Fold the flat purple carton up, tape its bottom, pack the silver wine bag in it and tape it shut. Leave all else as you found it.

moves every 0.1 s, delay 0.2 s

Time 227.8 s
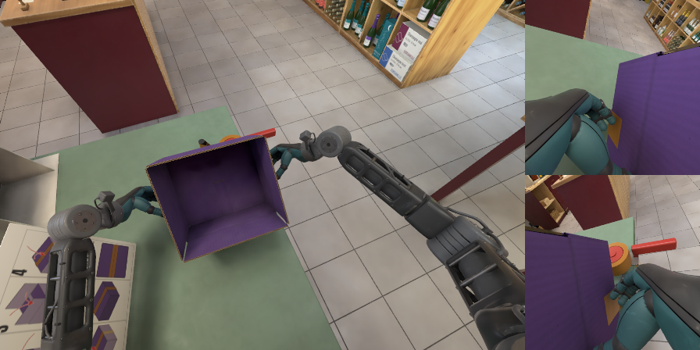C557 R503654350437560451471540587069t515505624i522589625m504589625r488589621e603621283 L431654323579560506537460416070t516496625i523411625m504412625r487411622e416633210 E475558

R494510497481497494500 L508509503482502492500t504497500i503505500
R494511497481497495500 L508512503481502492500
R494514497481497495500 L508515503482502491500t504496500i502505500
R494517498481497495500 L507517503482502491500
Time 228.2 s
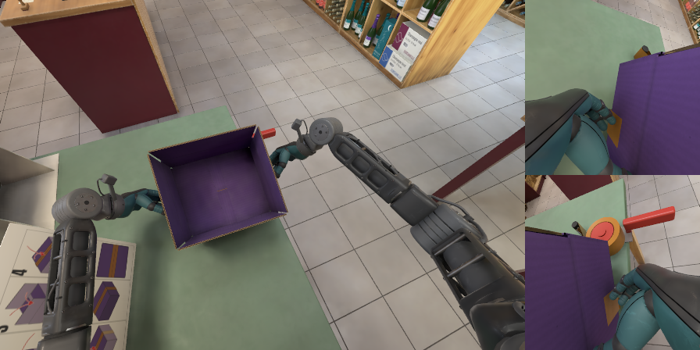C557 R503659349443549434476567570069t515505624i522589626m504589625r488589621e593619291 L432659323586550489530433432070t516496624i523411625m504412625r487411622e416626222 E475558

R493519498482498495500i504494500 L507519503482501492500
R493518498484498496500 L507518503485501494500t503496500
R493517497487498497500i504495500 L507517502489501495500i502505500
R493512496492498499500 L507513501493501496500i502505501
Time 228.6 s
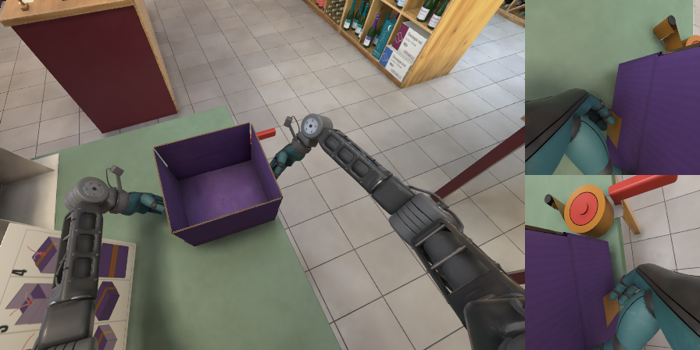C557 R504666349447537424483583553069t515505624i522588626m504589625r488589621e584617295 L432665323590538479523417449070t516496624i522411625m504412625r487411622e418620231 E475558

R494507496 L507508501t502493501
Ri503496500 L507504501t501492501
Lt500491501
Li503501500
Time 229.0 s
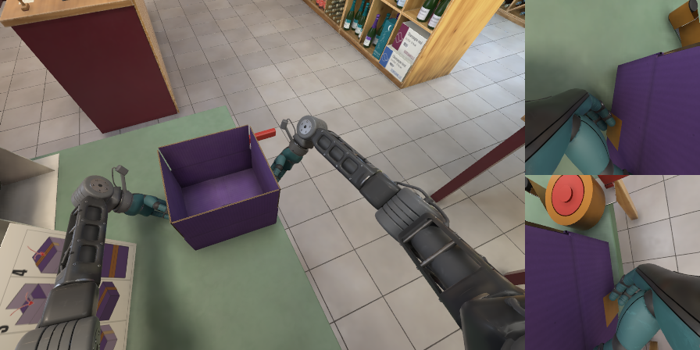C557 R503670349448532421485588545068t515505624i522586625m504589625r488589621e576616298 L432669323591533476520412457071t517499624i521415626m504412625r487411622e420613239 E475558

Ri503498500 Lt499489500i503500500
Ri503499501 L507502500t499488500i503499500
R499498498 L504501498t498487500i503499500
R503496500501499502500 L499500496502501500500t498486500i503498500
R510492503504498503500i503499500 L492496493505502501500t497486500
R516489506507497503500i501499500 L487490492507503502500t499502500i502498500
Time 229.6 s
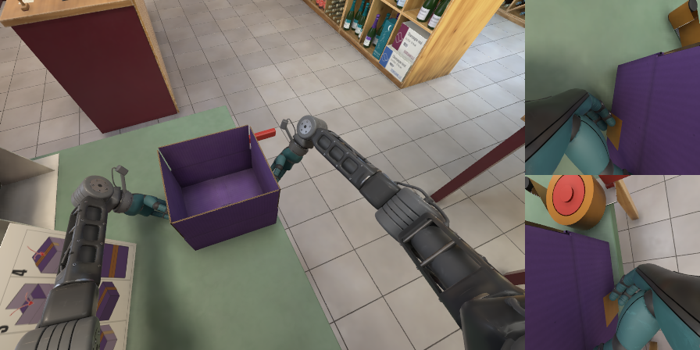C557 R504669349448532420484588545068t515505624i523587626m504589625r488589621e577616298 L432669323591533476520413456062t516490624i522413625m504412625r487411622e419614238 E475558

R516485508509494502500i498502500 L487483493509505504500t500508500i499499500
R511482507510491502500i497502500 L492478495511508505500i498499500
R507479507512488503500 L496475496513510505500t500505500i497499500
R506479506513487503500 L498473497514510506500
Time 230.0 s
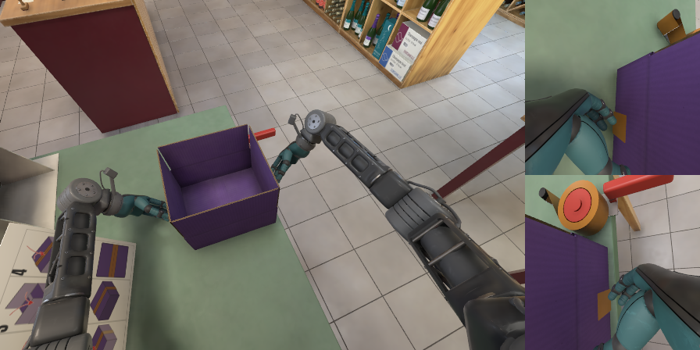C557 R510664352454540421476581554068t515505624i523587626m504589625r488589621e582615298 L427663320587541474520421443066t515493624i523412625m504412625r487411622e415618231 E475558

R505478504513487503500 L500472497514510506500i499500500
R505479504512487502500 L501472497514510506500
R505478504512486502500 L501473497514511506500
R504478504513486503500 L500472497514511506500
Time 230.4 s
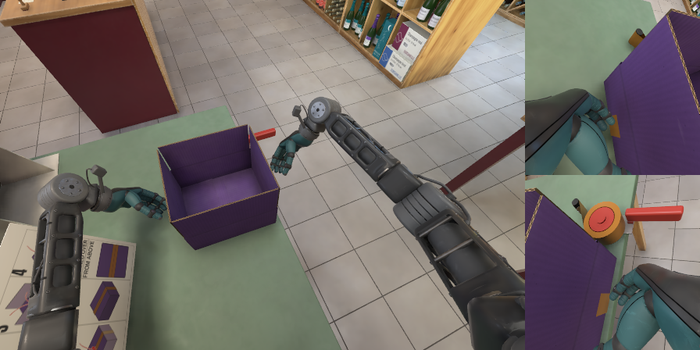C557 R512656354466552422463569562069t515505624i522588626m504589625r488589621e585612299 L426653319580553471517434427069t515495624i521411625m504412625r487411622e413620227 E475558

R504479503513487503500 L501472497513511505500
R504480502513489502500 L501473496513510505500
R502481501514491501500 L501473497514510506500
R501482499516494500500 L501473497514511506500
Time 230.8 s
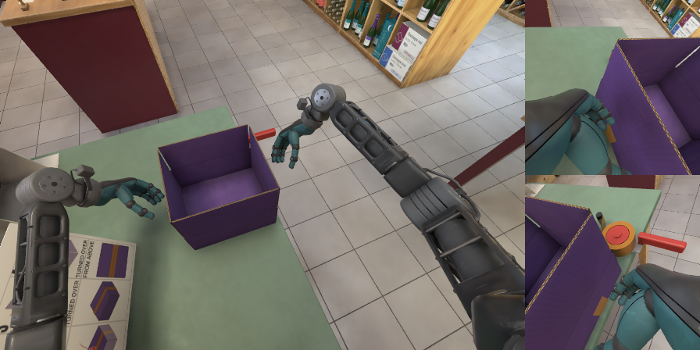C557 R514647356479565427448555565069t515505624i522588626m504589625r488589621e587609300 L426641317570566471509452413069t515495624i521411625m504412625r487411622e410621223 E475558

R499484496517497499500 L502473497514511506500
R498486495518498499500e522496493 L504474498514511506500
R497486495518499499500 L505476498514511505500
R497486495518499499500 L505476499514511505500
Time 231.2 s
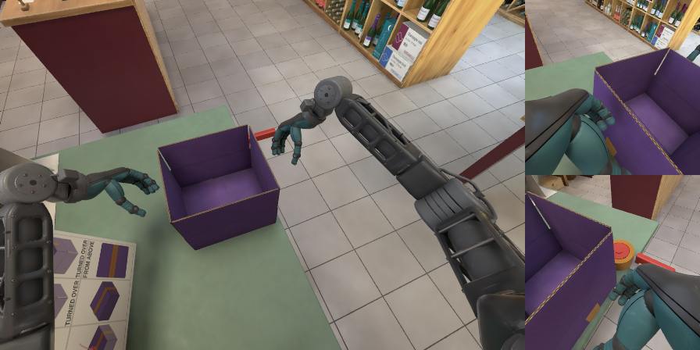C557 R515640356484582444443539573069t515505624i522588626m504589625r488589621e594608299 L427630316559577477498473404069t515495624i521411625m504412625r487411622e407620221 E475558

R497486495518499499500 L504477498513511506500
R497487495519499499500 L505476498513511506500
R498487495519499499500 L505476498514511506500
R498487495518499499500 L505477498514511505500
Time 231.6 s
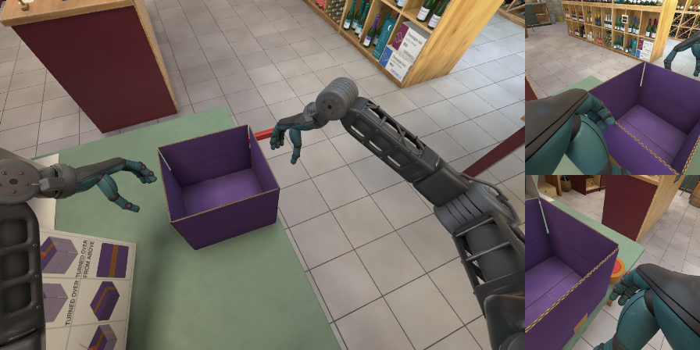C557 R514635355487594469442518580069t515505624i522588626m504589625r488589621e602606296 L428620316548586485483492402069t515495624i521411625m504412625r487411622e406619221 E475558

R497487495518499499500 L505477498513511505500
R497487495518499499500 L505476499513511506500
R498488495517499499500 L504476498514511506500
R498490496516499499500 L504477498514511506500
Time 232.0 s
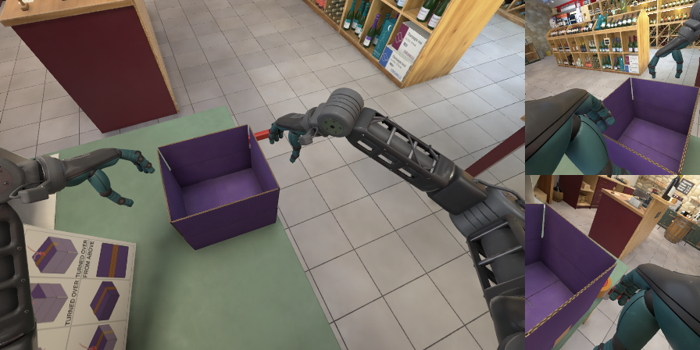C557 R512628354489599499441494581069t515505624i522588626m504589625r488589621e610604292 L430609316538592498465512407069t515495624i521411625m504412625r487411622e404618221 E475558

R498493497512500499500 L504479498513510505500
R498494498508500500500 L504480498512509505500
R499497499504500500500 L503485499509507504500
L502490499505505502500
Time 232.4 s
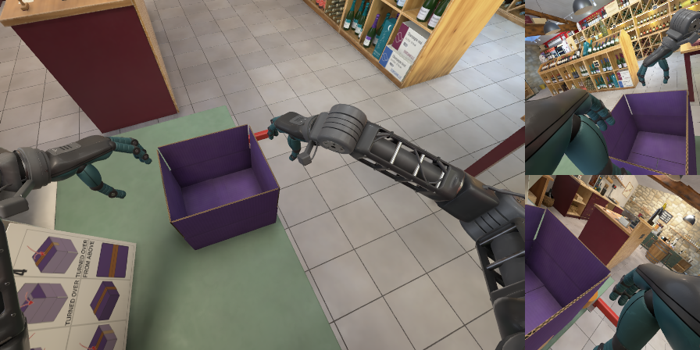C557 R512625354490598517440481578069t515505624i522588626m504589625r488589621e612604290 L431601315532594509452525416069t515495624i521411625m504412625r487411622e403616221 E475558

L501496499502502501500
L500499500
L500501500500500500500
hold
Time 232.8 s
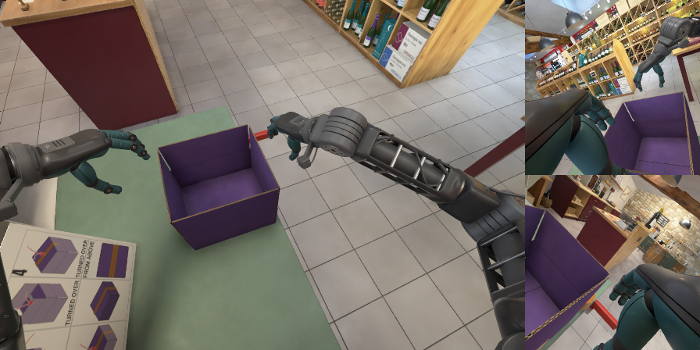C557 R512624354490598519440479577069t515505624i522588626m504589625r488589621e613604290 L432597315529595514446529421069t515495624i521411625m504412625r487411622e403615222 E475558

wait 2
R500498500 L500498500
R500492500e501490501 L500492500e499491499
R500484500e501482500 L500484500e499483499
R500477501e500477500 L500477501e499478500
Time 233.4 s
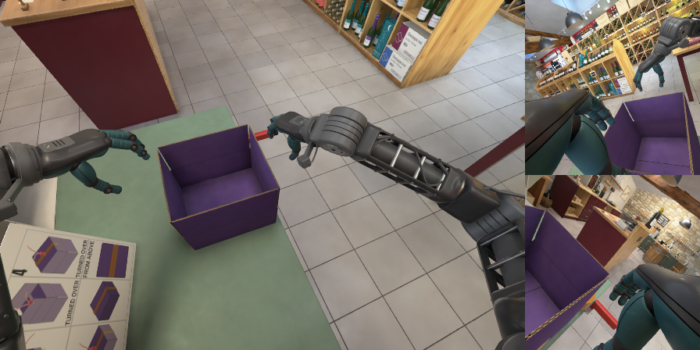C557 R512624354490598519440479577069t515505624i522588626m504589625r488589621e613604290 L432597315529595514446529421069t515495624i521411625m504412625r487411622e403615222 E475558

R500473500e499477501 L500473500e499476502
R500474500e500477501 L500474500e499477502
R500479500e500479500 L500479500e500479500
R500480500e500480500 L500480500e500480500
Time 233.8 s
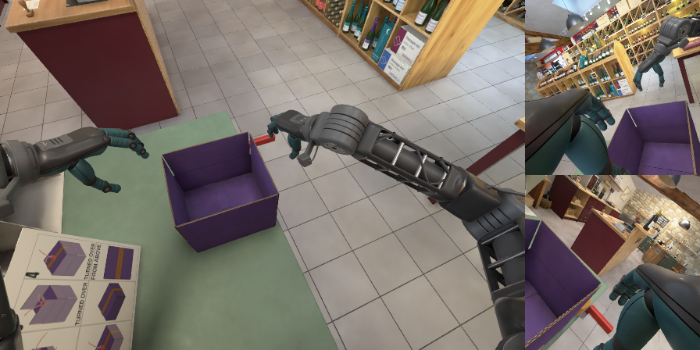C557 R512622354490598519440479577069t515505624i522588626m504589625r488589621e613604291 L432595315529595514446529421069t515495624i521411625m504412625r487411622e402616222 E475558

R500481500e500480500 L500480500e500480500
R500481500e500480500 L500481500e500481500
R500484500e500482499 L500485500e501483498
R500491500e500487498 L500491500e501488497
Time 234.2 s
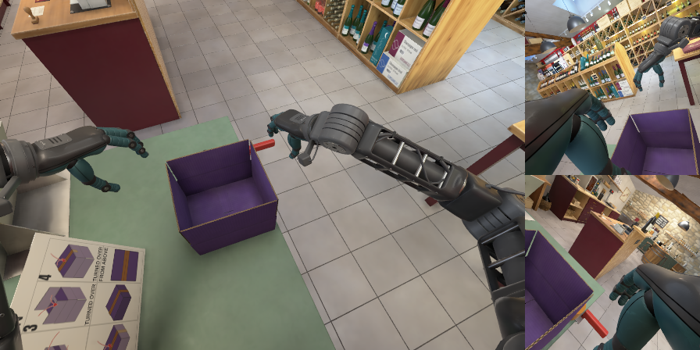C557 R512622354490598519440479577069t515505624i522588626m504589625r488589621e613603291 L432595315529595514446529421069t515495624i521411625m504412625r487411622e402614222 E475558

hold
hold
hold
hold
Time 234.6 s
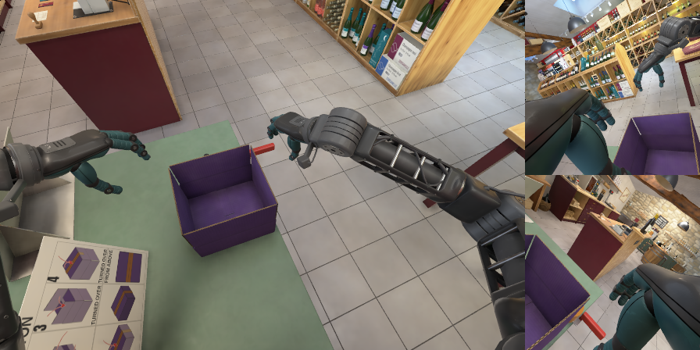C557 R512624354490598519440479577069t515505624i522588626m504589625r488589621e613604290 L432597315529595514446529421069t515495624i521411625m504412625r487411622e403615222 E475558

hold
B500500506
B500500519
B500500535
R499500499 B500500550
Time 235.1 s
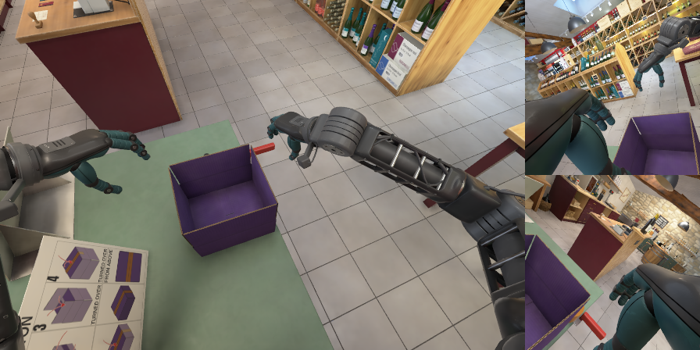C557 R512624354490598519440479577069t515505624i522588626m504589625r488589621e613604290 L432597315529594514446529421069t515495624i521411625m504412625r487411622e403615222 E475558

B500500561
B500500567
B500500569
B500500567
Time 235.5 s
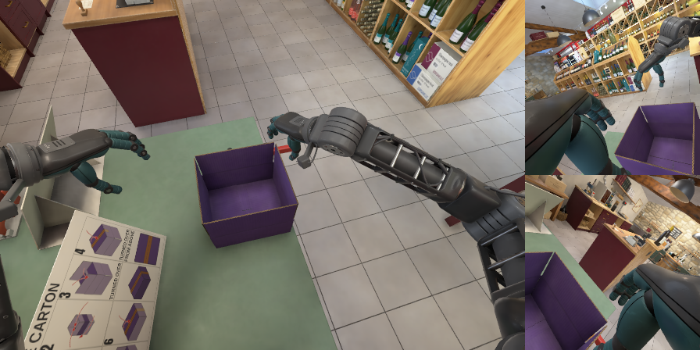C557 R512624354490598519440479577069t515505624i522588626m504589625r488589621e610604293 L432597315529595515446529421069t515495624i521411625m504412625r487411622e402615219 E475558

B500500560
B500500549
B500500535
B500500518
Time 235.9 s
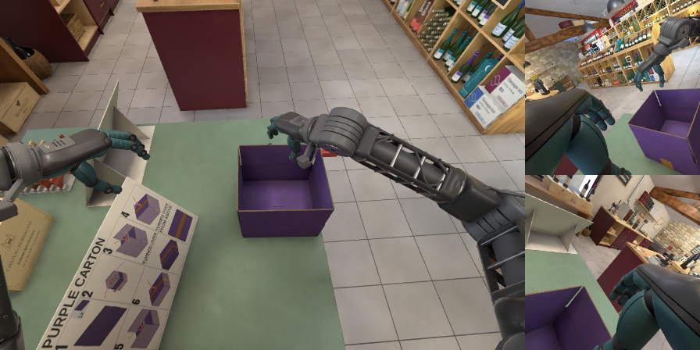C557 R512624354490598519440479578069t515505624i522588626m504589625r488589621e611604292 L432597315529594515446529421069t515495624i521411625m504412625r487411622e402615220 E475558

hold
hold
hold
hold
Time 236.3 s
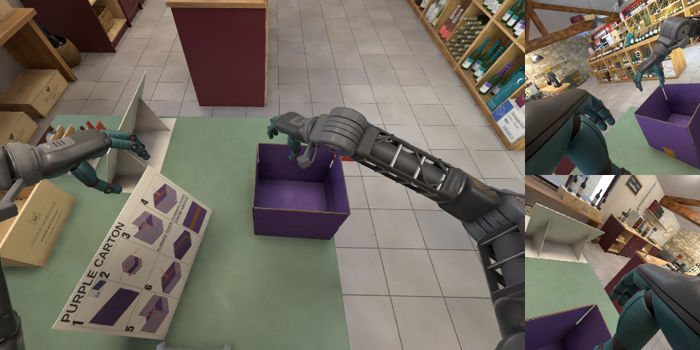C557 R512624354490598519440479577069t515505624i522588626m504589625r488589621e613604290 L432597315529594515446529421069t515495624i521411625m504412625r487411622e403615222 E475558

hold
E511503
E536511
E569522
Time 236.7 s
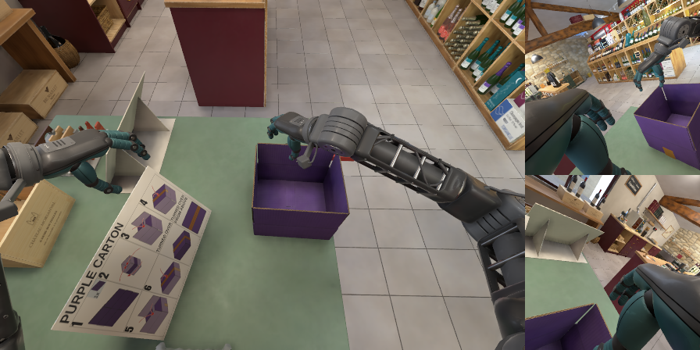C557 R512624354490598519440479578069t515505624i522588626m504589625r488589621e613604290 L432597315529595514446529421069t515495624i521411625m504412625r487411622e403615222 E475558

E596531
E606535
E595531
E564521
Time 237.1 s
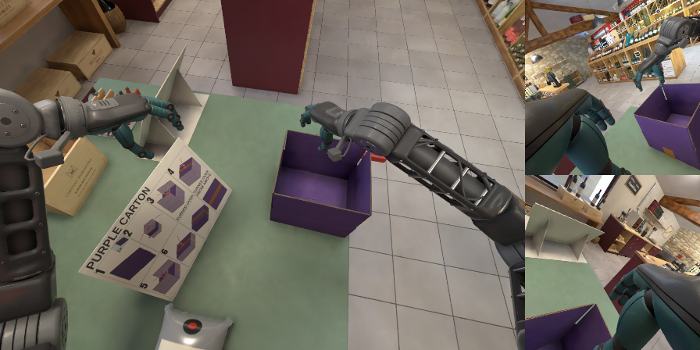C562 R539623349495598521460479589069t515505624i522588626m504589625r488589621e622603264 L452596330532595507429529435069t515495624i521411625m504412625r487411622e402614245 E488562

hold
hold
hold
hold
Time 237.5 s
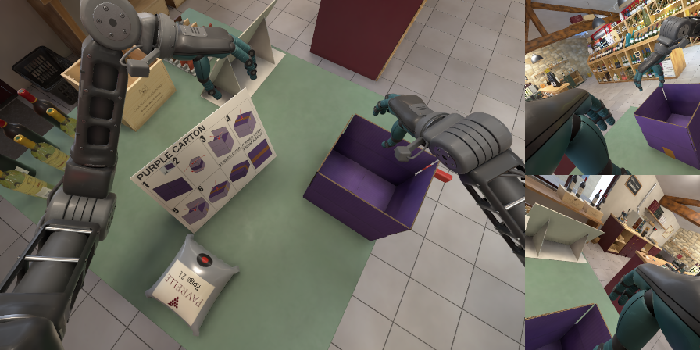C568 R574622331502598521491479597069t515505624i522588626m504589625r488589621e625601223 L486595341532595496412529462069t515495624i521411625m504412625r487411622e411613278 E507569

hold
hold
R494502496499499501500t500497500i499504499m500504500r500504500
R486505492498497501500t500485499i499516499m500516500r500516500
R474509486496494502500t500476495i500527493m500523497r500521497
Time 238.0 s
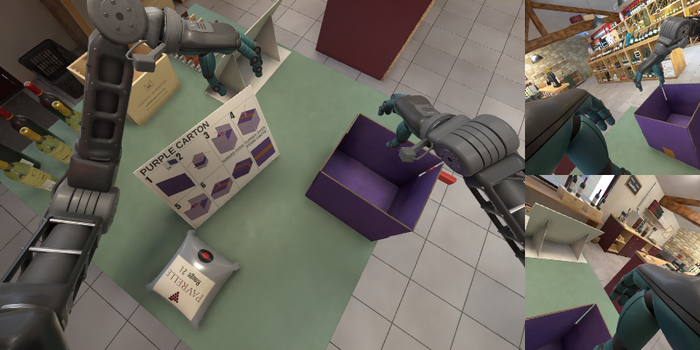C568 R573622330501598521491479597070t515504624i521589626m504589625r488590621e625601222 L487594342532595496412529463069t515495624i521411625m504412625r487411622e411613279 E508569

R465511480494492504500t500472491i500530487m500533487r500534485
R459513476493490505500t502472483i500525484m500528483
R457514475493490505500t500481486i500517487
R456514475493490505500t497490491r500508494
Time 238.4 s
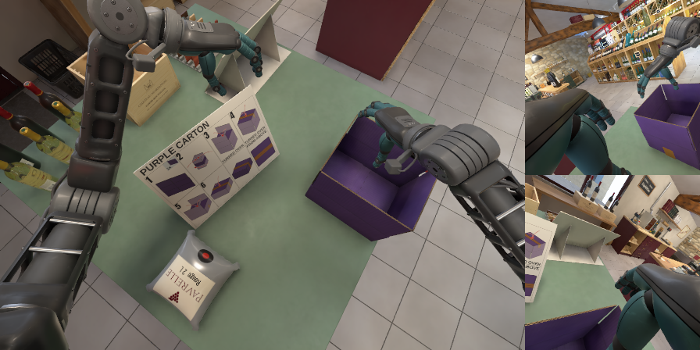C568 R562625323496599514483485597096t515479619i521617617m503618618r487618614e624603223 L487595342532595496412529463069t515495624i521411625m504412625r487411622e411613279 E508569

R456514475493489505500t498492493
R456515475492489505500t499497497
R456515475492490505500t501499498
R456514475493490505500
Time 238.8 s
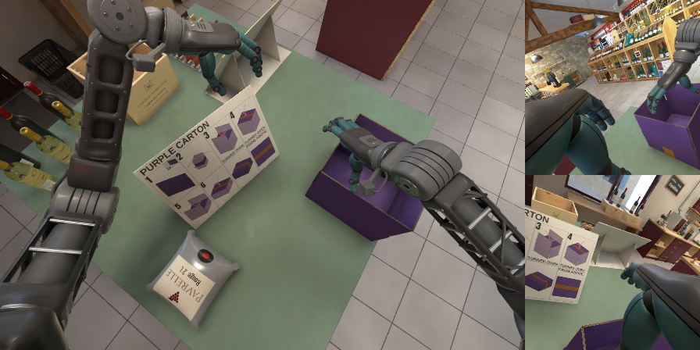C568 R542632312487599503469493595096t514465607i521629607m503630608r487630605e620608225 L487595342532595496412529463069t515495624i521411625m504412625r487411622e411613279 E508569

R456514475493490505500
R456514475493490505500
R456515475494490505500
R456516474496491504500
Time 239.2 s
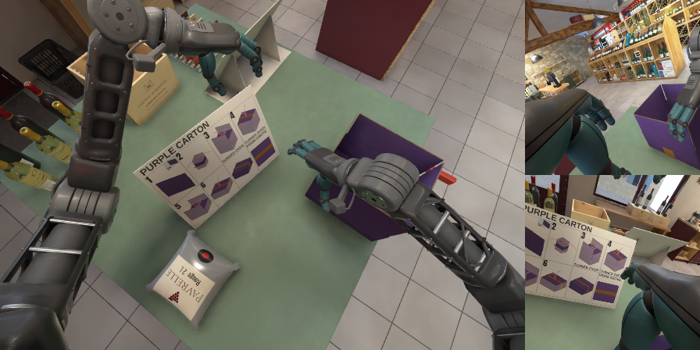C568 R520639299480597488454501589096t515464606i521630607m503630608r487631605e611616229 L487594342532595496412529463069t515495624i521411625m504412625r487411622e411613279 E508569

R457518473498491502500
R459519471501492500500
R460520470503493498500
R460521469505494498500
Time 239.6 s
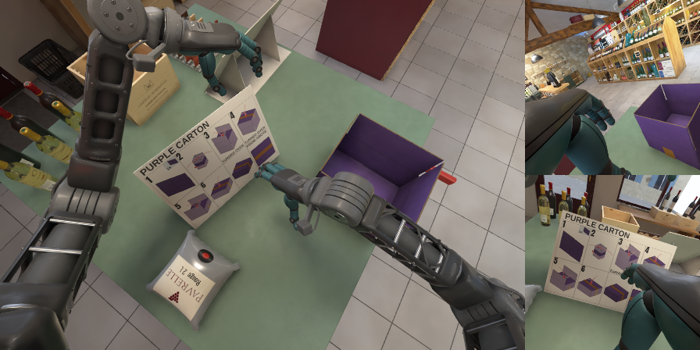C568 R502646287479596483442502582096t515464606i521630607m503630608r487631605e602624231 L487594342532595496412529463069t515495624i521411625m504412625r487411622e411613279 E508569

R460521470505494498500
R460521470505494498500
R460521470505494498500
R460521469505494498500e472514498
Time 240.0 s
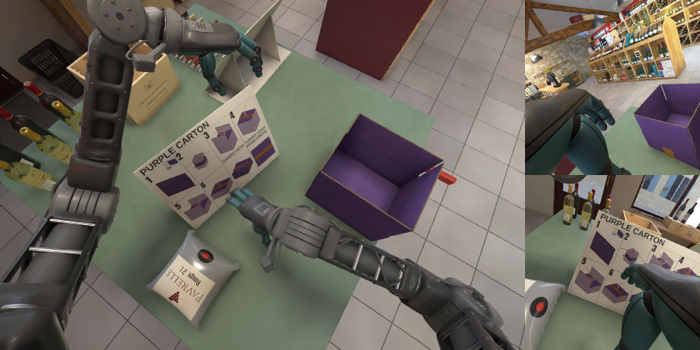C568 R484655274484598488435499576096t515464606i521630607m503630608r487631605e591632230 L487594342532595496412529463069t515495624i521411625m504412625r487411622e411613279 E508569

R460521469505494497500
R460521470505494497500
R460521469505493498500
R460521469505493498500
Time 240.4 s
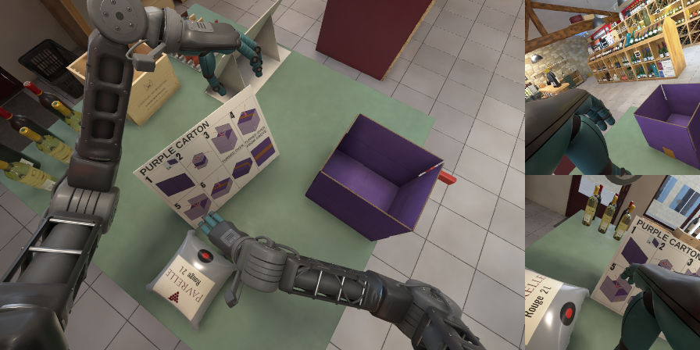C568 R467664261489599494428496569096t515464606i521630607m503630608r487631605e578638228 L487594342532595496412529463069t515495624i521411625m504412625r487411622e411613279 E508569

R461521469505494498500
R462520471505494498500
R465519473504495498500
R474514480503496499500
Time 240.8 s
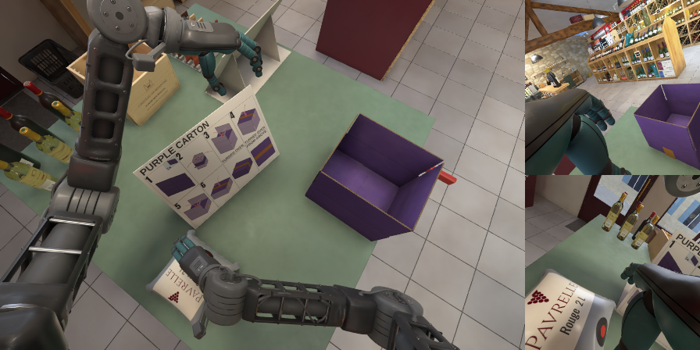C568 R450673248493600501421494562096t515464606i521630607m503630608r487631605e563642225 L487594342532595496412529463069t515495624i521411625m504412625r487411622e411612279 E508569

R483509487502497499500
R493504494
R498501498
hold
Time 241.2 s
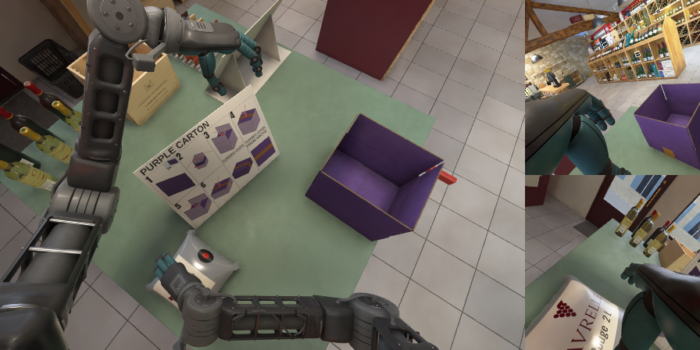C568 R442677242495600504419493558096t515464606i521630607m503630608r487631605e556643223 L487594342532595496412529463069t515495624i521411625m504412625r487411622e411613279 E508569

hold
R500505500e502499503
R500511500
R501518501
R500523500
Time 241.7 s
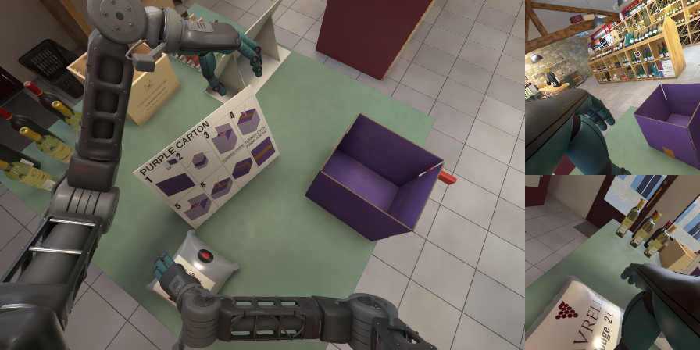C568 R442678241495600504419493558096t515464606i521630607m503630608r487631605e556643223 L487594342532595496412529463069t515495624i521411625m504412625r487411622e411613279 E508569

R500526500
R500526500500500501500
R500526500
R501526500
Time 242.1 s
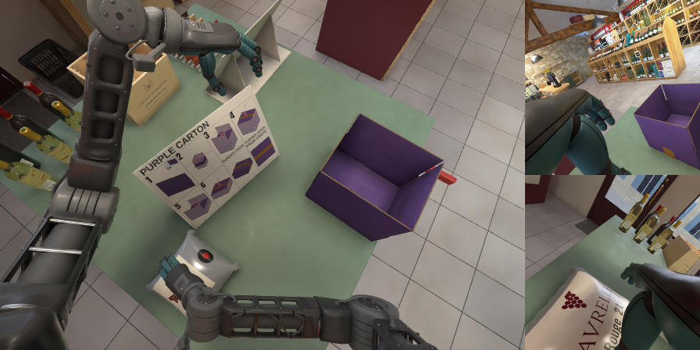C568 R442688241495600504419493558096t515464606i521630607m503630608r487631605e557643221 L487594342532595496412529463069t515495624i521411625m504412625r487411622e411613279 E508569

R500525501e499500499
R500524501e498500499
R500521500e498500498
R501517499t500501501m501499501r500499500e499501498
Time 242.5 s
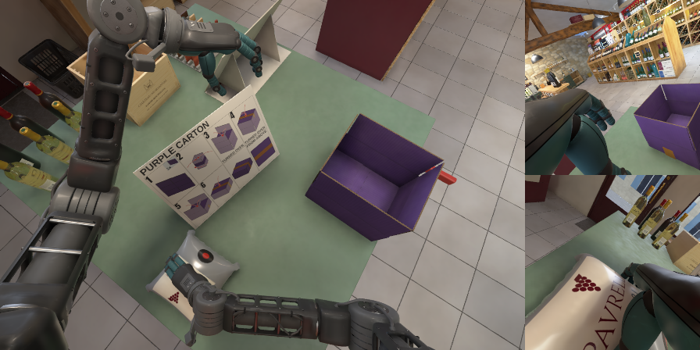C568 R442698241494600504419493558096t515464606i521630607m503631608r487631605e556644220 L487594342532595496412529463069t515495624i521411625m504412625r487411622e411613279 E508569

R502511499
Rt500501502
Ri500497502
Rr500498502
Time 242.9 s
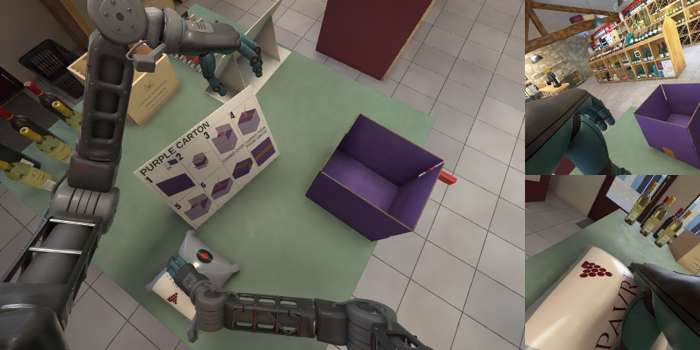C568 R441703242493600504418492557096t515463605i521632605m504632607r488632603e556644220 L487595342532595496412529463069t515495624i521411625m504412625r487411622e411613279 E508569

Ri500496503m500497502r500497502
Ri500493506m500493505r500493506
Rm500494505
hold
Ri500494505m500494504r499494505
Ri500494505m500494505
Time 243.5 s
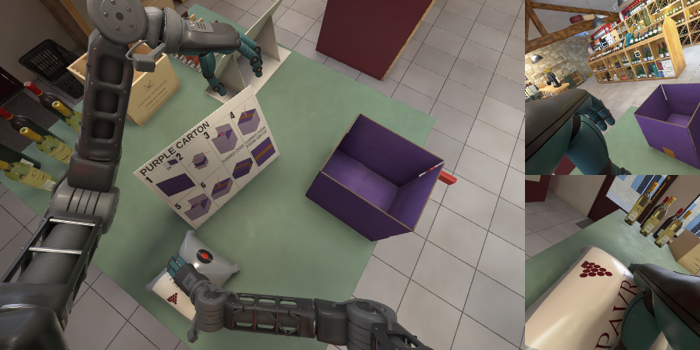C568 R441702242493600504418492557096t515464607i521628609m504628611r488628607e556644220 L487594342532595496412529463069t515495624i521411625m504412625r487411622e411613279 E508569

Ri500495504r499494505
Ri501499500m500494504r500493505
Rm500492505r500493505
Rr500493505
Rm500493504r499493505
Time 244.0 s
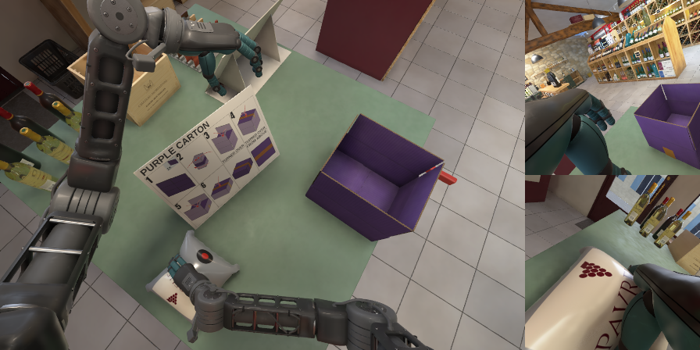C568 R441702242493600504418492557096t515464607i520627610m504625614r488624611e556644220 L487594342532595496412529463069t515495624i521411625m504412625r487411622e411613279 E508569

Rm500492505r499492505
Rr499491505
Rm500491504r499496501
R505510498t500504502i501497502m500494501r499496501
Rt500515510i500490506m500490502r499495502
Rt500527515i500483508m500486503
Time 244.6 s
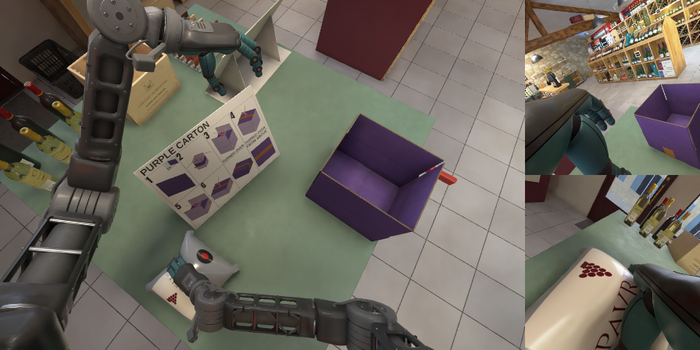C568 R441702242493600505418492557096t515464607i520628609m504621618r488620614e556644220 L487594342532595496412529463069t515495624i521411625m504412625r487411622e411613279 E508569

Rt501533517i500480509m500484504r500493503
Rt502533514i500482507m500485504
Rt502530511i500485506m501487504r499494503
Rt502528509i500486505m501488504r499495502
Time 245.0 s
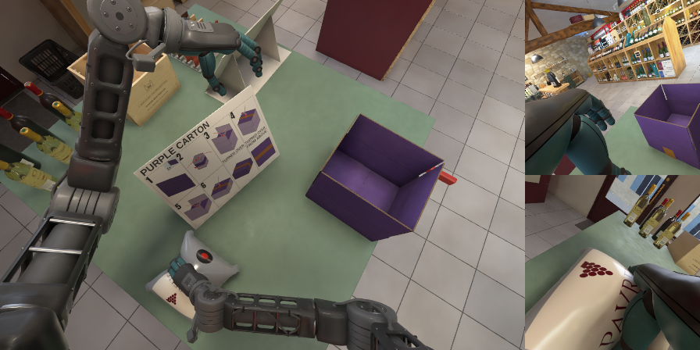C568 R440701242493600505418491557096t515477616i520615615m503614619r489618614e556644220 L487594342532595496412529463069t515495624i521411625m504412625r487411622e411613279 E508569

Rt502528507i500486505m501487504
Rt502529505i500485505m501486504r499495502
Rt502531504i500484506m501485504r499496502
Rt502531503i500484505m501485503
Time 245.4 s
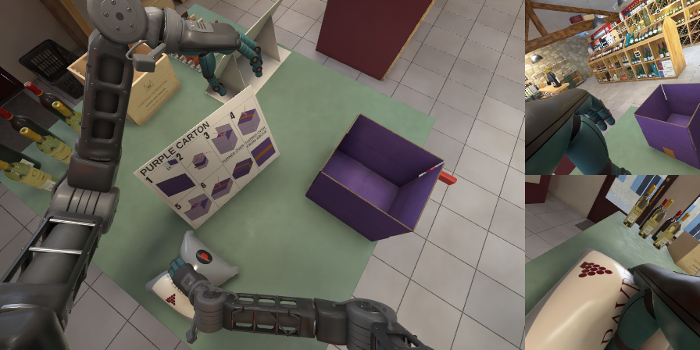C568 R440701242493600505418491557096t515487622i520609618m503610622r489616615e556644220 L487594342532595496412529463069t515495624i521411625m504412625r487411622e411613279 E508569

Rt502532502i501483505m501484503
Rt501532502i501483505m501483503
Rt501532502i501483505
Rt501532501i500481505m501482502
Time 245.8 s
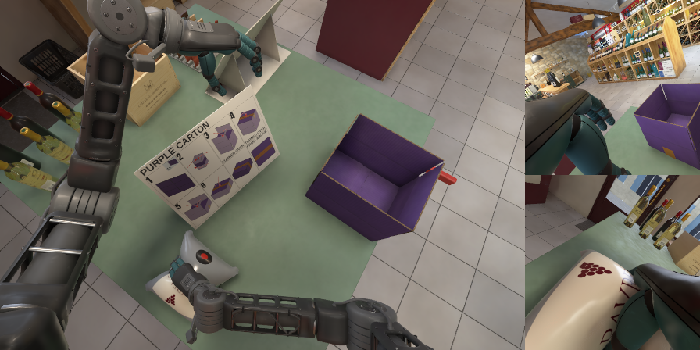C568 R440700242493600504418491557096t515493623i520605621m503606624r489615616e556644220 L487594342532595496412529463069t515495624i521411625m504412625r487411622e411613279 E508569

Rt501536501i500477506m501477500r498497501
Rt502539501i500476506
hold
Ri501479504
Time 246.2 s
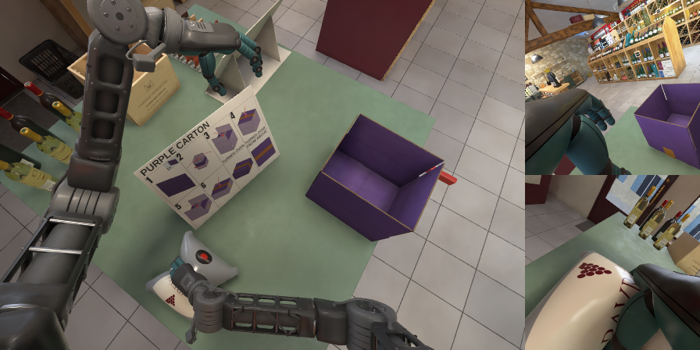C568 R440700242492600504418491557090t514497624i519601625m503602625r490613616e556644220 L487594342532595496412529463069t515495624i521411625m504412625r487411622e411613279 E508569

Rt503544499i501474501m501476498r498499501
hold
hold
Rt503542498i501479500
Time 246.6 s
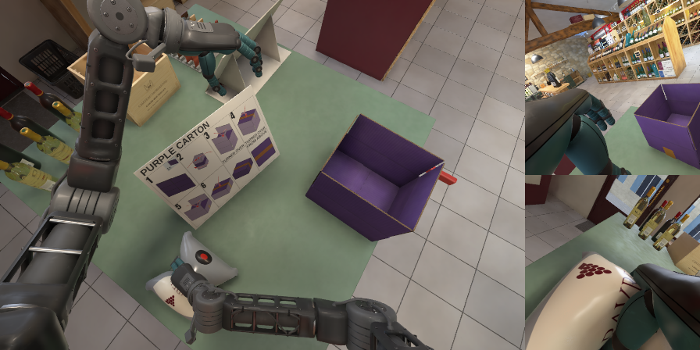C568 R440699242492600505418491557079t514500626i519593627m504594625r489613617e556644220 L487594342532595496412529463069t515495624i521411625m504412625r487411622e411613279 E508569

Rm500482499r499498501
Rt503541497
hold
R509521498i501479500
R509520498t503540496r499498501
R510517498m501482498
